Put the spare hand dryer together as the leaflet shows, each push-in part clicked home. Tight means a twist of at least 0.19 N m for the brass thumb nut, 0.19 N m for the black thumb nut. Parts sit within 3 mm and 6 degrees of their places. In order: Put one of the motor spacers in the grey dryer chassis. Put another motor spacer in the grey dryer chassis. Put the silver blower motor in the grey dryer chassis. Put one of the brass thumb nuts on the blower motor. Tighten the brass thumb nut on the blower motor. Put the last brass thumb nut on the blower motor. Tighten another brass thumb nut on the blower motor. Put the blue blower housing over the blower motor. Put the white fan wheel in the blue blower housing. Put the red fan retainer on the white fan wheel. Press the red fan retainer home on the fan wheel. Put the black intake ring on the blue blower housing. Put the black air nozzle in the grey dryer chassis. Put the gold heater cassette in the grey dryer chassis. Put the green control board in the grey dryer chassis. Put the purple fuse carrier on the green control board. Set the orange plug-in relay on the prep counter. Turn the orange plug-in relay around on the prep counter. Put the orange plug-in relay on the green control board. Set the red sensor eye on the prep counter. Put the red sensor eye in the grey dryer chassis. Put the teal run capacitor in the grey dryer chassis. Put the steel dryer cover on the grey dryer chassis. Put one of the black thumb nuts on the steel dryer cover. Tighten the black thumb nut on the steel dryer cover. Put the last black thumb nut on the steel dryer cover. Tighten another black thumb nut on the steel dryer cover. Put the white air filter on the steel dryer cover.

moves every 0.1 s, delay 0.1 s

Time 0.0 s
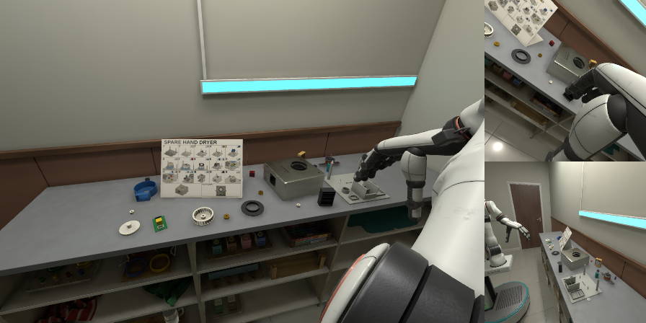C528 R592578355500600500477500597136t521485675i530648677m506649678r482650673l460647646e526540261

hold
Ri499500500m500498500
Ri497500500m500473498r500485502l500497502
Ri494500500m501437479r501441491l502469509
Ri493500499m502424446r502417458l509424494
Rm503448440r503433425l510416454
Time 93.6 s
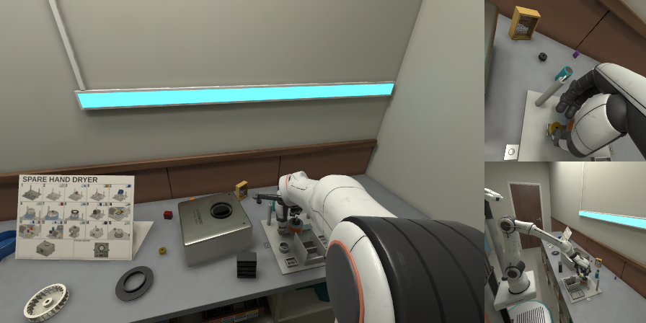C528 R539647398500600500521500598030t521541676i534592678m509592678r486557594l469556585e531540271

R498512503
R498509504t500502500
R497504505
R496499505t500506499
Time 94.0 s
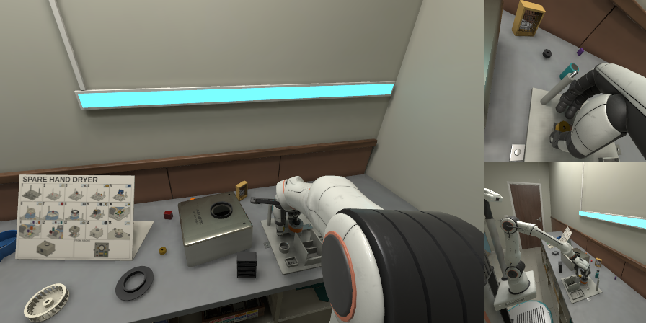C528 R538652399500600500521500598035t521535678i534592678m509592678r486557594l469556585e531540274

R496499506t500508498
R497499507t500509498
R498499507t500510498
R499499508t499510498
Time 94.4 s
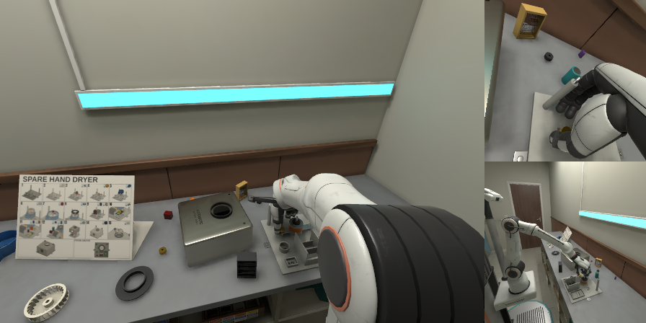C528 R536652401500600500521500598034t522537677i534592678m509592678r486557594l469556585e531540276

R501499508t498510498
R502499507
R503499506
R505499506t496502499
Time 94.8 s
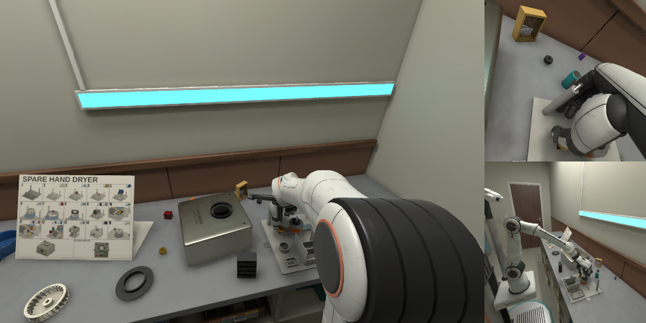C528 R536651405500600500521500598024t523547675i534592678m509592678r486557594l469556585e531541279

R505499505t496500500
R506499503t496498501
R506499503t496496501
R506500502t497495501
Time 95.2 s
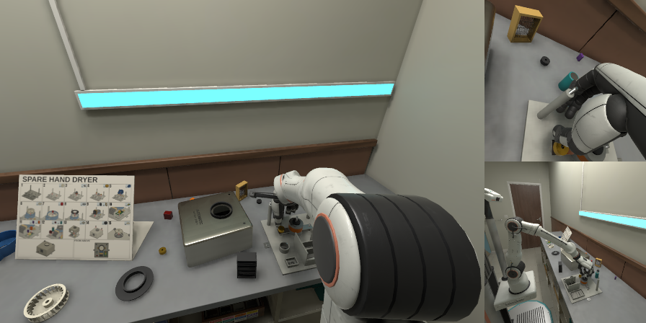C528 R538651407500600500521500598024t521547676i534592678m509592678r486557594l469556585e532541281

R507500501t497494501
R508500499t498494501
R508500498t498493501
R507500496
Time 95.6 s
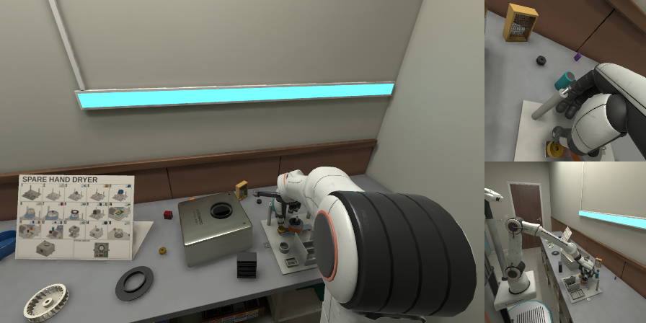C528 R541651407500600500521500598025t522545676i534592678m509592678r486557594l469556585e532541281

R507500495t497492501
R507496496t497491501
R506492495t497490502
R501488490t498491502
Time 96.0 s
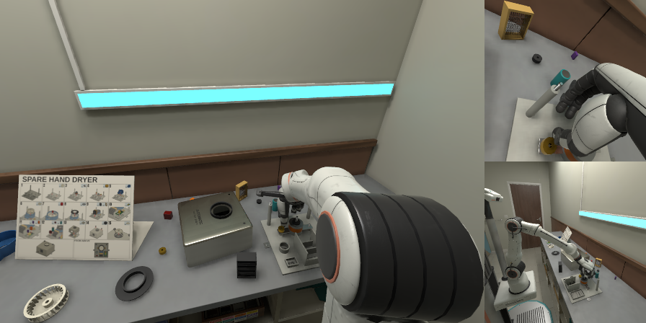C528 R544649406500600500521500598027t520543676i534592678m509592678r486557594l469556585e532541280

R495487484t499491502
R490491480
R488497481t502497500
R493499489t502504499
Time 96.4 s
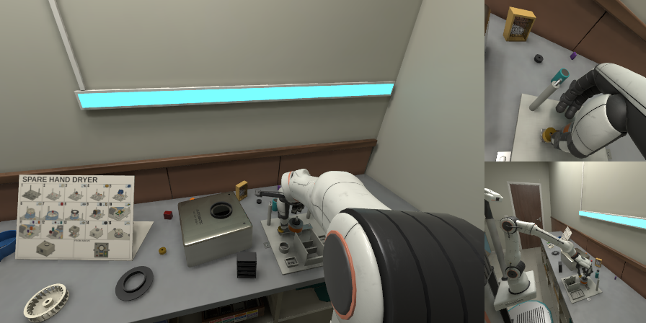C528 R541646400500600500521499598035t519535678i534592678m509592678r486557594l469556585e531540274

R497500496t502505499
hold
Rt501502500
R500500499
